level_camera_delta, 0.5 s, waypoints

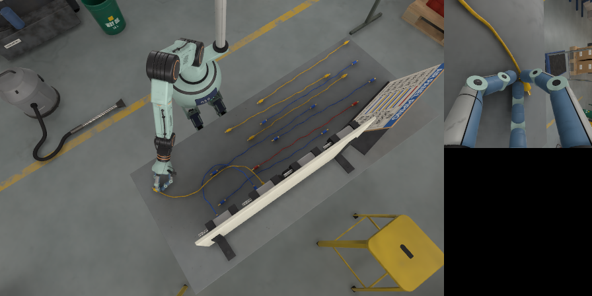R -400 1216 280, -23 64 -73, -92 -39 -5, 8, tips 0 -11 146, 11 6 147, -10 6 146. Base. Camera 2083, -8 93 36, 100 8 0

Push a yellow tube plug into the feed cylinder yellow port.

R492503467500463499504t500494502i500501499m500500500
